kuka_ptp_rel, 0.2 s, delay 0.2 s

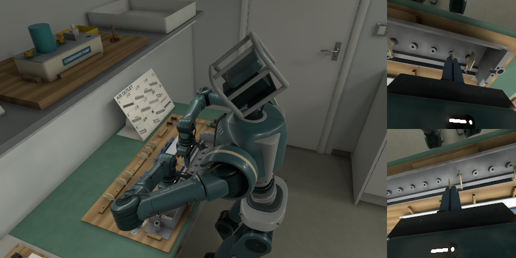R joints 76 26 -87 124 -102 94 -83, 310 -50 936, 0 0 -100, 0 100 0, 2. L joints 82 43 -103 130 73 -80 89, 311 135 892, 0 0 -100, 1 100 0, 2. Torso joints 421. Base. Camera -109 844 1828, 32 -75 -58, -93 -37 -3

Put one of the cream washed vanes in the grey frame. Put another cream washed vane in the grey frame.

R: GRIP(0.0)
L: PTP_REL {A1 -0.67, A2 -0.04, A3 -0.40, A4 -0.36, A5 -0.88, A6 0.42, A7 -0.08}
L: GRIP(0.0)
